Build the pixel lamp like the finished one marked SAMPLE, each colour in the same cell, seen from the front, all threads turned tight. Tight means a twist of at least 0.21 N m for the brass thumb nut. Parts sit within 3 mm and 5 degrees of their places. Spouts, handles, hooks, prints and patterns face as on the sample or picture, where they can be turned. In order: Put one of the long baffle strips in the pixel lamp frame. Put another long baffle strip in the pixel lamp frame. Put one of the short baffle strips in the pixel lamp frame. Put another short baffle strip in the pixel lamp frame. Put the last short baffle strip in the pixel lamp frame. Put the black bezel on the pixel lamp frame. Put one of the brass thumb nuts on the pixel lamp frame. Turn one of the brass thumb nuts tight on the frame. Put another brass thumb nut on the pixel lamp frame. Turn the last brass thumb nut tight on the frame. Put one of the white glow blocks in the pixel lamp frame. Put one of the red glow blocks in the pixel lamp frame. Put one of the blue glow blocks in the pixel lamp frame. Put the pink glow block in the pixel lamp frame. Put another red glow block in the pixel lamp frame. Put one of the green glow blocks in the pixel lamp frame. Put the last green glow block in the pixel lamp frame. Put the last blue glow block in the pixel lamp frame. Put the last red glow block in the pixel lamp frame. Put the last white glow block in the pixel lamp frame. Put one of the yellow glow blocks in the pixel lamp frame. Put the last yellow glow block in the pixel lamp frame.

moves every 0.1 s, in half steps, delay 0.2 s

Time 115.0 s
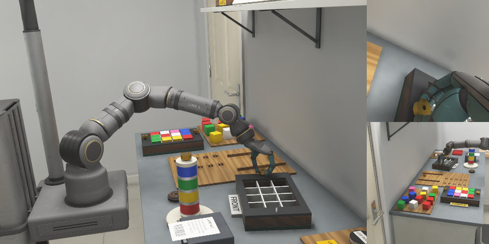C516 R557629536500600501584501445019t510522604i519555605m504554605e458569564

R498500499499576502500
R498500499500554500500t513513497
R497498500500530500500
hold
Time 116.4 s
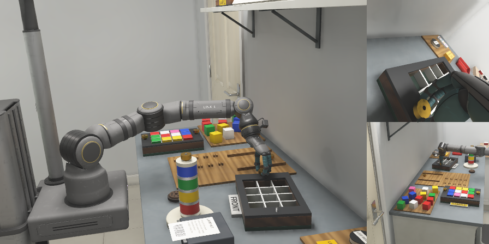C516 R557629536500600500529500404024t505520604i520556605m504557606e468584559

Rt506498501i498505500m500504500
Ri499502500
R501498498t503500500
R501496498
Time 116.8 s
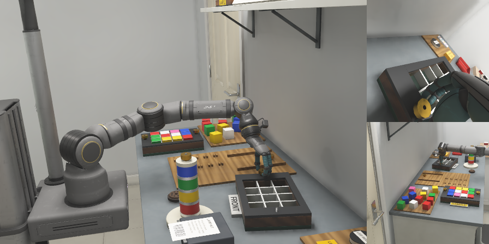C516 R557629536500600500529500404034t509516604i519563605m504562605e468584559

R503494500502476501500
R503494500502432501500e454470543
R500496500502392501500
R497498498500372497500
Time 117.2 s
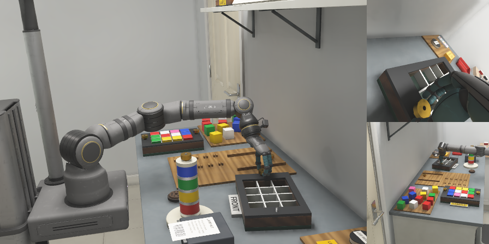C516 R557629536500600500532500405034t512516604i518563605m504563605e467583560

R497500498498392499500
R498500496497436498500
hold
hold
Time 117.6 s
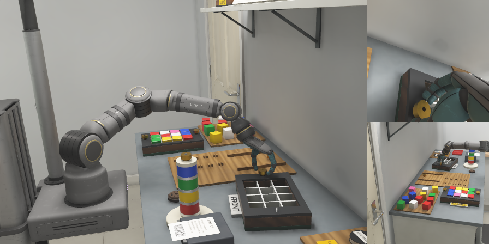C516 R557628537500600501584501446034t512516604i518563605m504563605e458569564

hold
hold
Rt500504500i500496500m500495500
hold
Rt500504500i500496500m500495500
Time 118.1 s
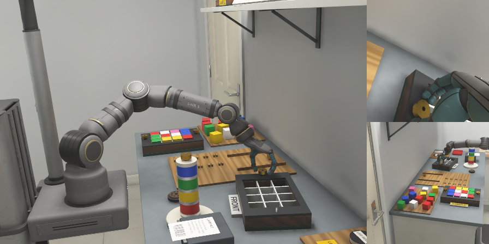C516 R557628537500600500590500456034t512516604i518563605m504563605e457566563

Rt500504500i500496500m500495500
Ri500496500m500495500
Rt500504500i500496500m500495500
Rt500499500i500496500m500500499
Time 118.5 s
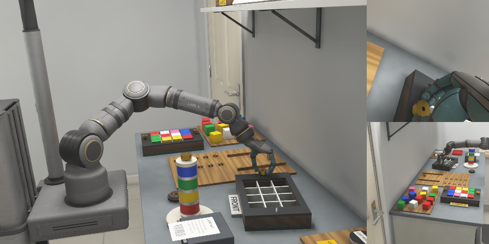C516 R557628537500600500590500456025t512520604i518558605m504557605e457566563

Rt501505499i499498500m500498499
Rt501515496i499492498m500494498
Rt502519495i499490497m500493498
R500500497500508500500
R500500497500524500500i499489496m500492497
R501500496500538500500t502519494m500491497
R501500496500546500500t502521493i499487496m500490497
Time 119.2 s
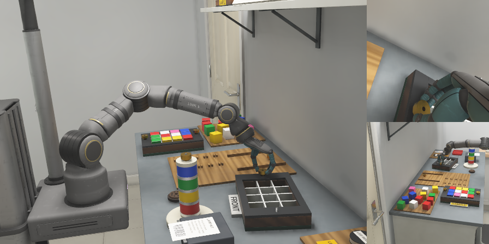C516 R557628537500600500589500455020t513522604i518555605m504555606e457566563

R501498496500548500500t504524491i499486495m500489496
R501498496500550500500t505525491i499485495
R501498496500550500500t507525491
R501500496500548500500
